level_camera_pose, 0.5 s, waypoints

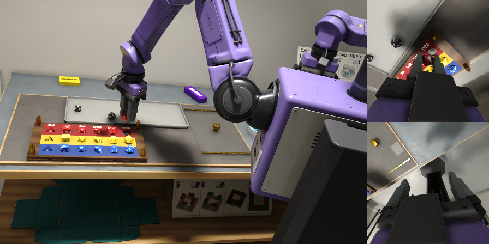R 449 405 962, 0 100 0, 99 0 -15, 94. L -68 583 987, 0 100 1, 67 1 -74, 27. Base. Camera 1519, 10 50 86, 98 -19 0
R612601490500600500599500485094 L483646497500600501567501426027 B500500500

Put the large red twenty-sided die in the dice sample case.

R612601491 L485651493500600500567500426022
